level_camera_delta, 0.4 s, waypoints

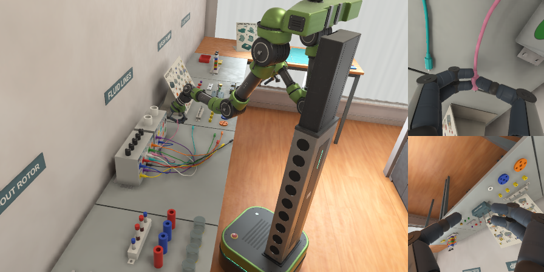R 424 808 1950, -40 88 26, -76 -16 -63, 47, tips 0 -33 130, 12 32 131, -12 31 130. L -100 1000 1733, -3 99 12, -99 -2 -16, 2, tips 0 8 125, 12 -11 130, -12 -11 130. Base. Camera 1895, 4 53 85, 100 -7 0

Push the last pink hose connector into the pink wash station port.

R499500500500500500501t500499500i500500500m500500500 L520489389499434498498t500483487i500518489m500518488 B500500500
